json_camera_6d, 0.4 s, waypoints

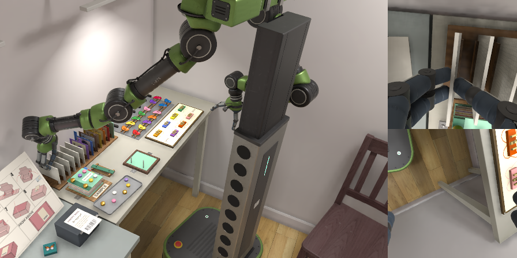R 155 -59 1878, -39 56 73, -68 -71 18, 126, tips 0 -75 146, 12 74 147, -12 74 147. L -616 153 1531, -18 83 53, 41 -42 81, 0, tips 0 8 145, 12 -8 146, -12 -8 146. Base. Camera 1179, 8 -80 -59
{"right": {"position": [0.155, -0.059, 1.878], "rotation": [-0.622, 0.426, -0.657, -0.681, -0.709, 0.185], "gripper": 0.126, "thumb": [0.000, -0.075, 0.146], "index": [0.012, 0.074, 0.147], "middle": [-0.012, 0.074, 0.147]}, "left": {"position": [-0.616, 0.153, 1.531], "rotation": [-0.892, -0.366, 0.265, 0.414, -0.424, 0.806], "gripper": 0.000, "thumb": [0.000, 0.008, 0.145], "index": [0.012, -0.008, 0.146], "middle": [-0.012, -0.008, 0.146]}, "base": [0.000, 0.000, 0.000]}

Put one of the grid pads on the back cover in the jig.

{"right": {"position": [0.156, -0.059, 1.878], "rotation": [-0.622, 0.426, -0.657, -0.680, -0.710, 0.183], "gripper": 0.126, "thumb": [0.000, -0.075, 0.146], "index": [0.012, 0.074, 0.147], "middle": [-0.012, 0.074, 0.147]}, "left": {"position": [-0.577, 0.117, 1.499], "rotation": [-0.888, -0.369, 0.273, 0.393, -0.305, 0.867], "gripper": 0.001, "thumb": [0.000, 0.001, 0.141], "index": [0.012, -0.002, 0.143], "middle": [-0.012, -0.002, 0.143]}, "base": [0.000, 0.000, 0.000]}
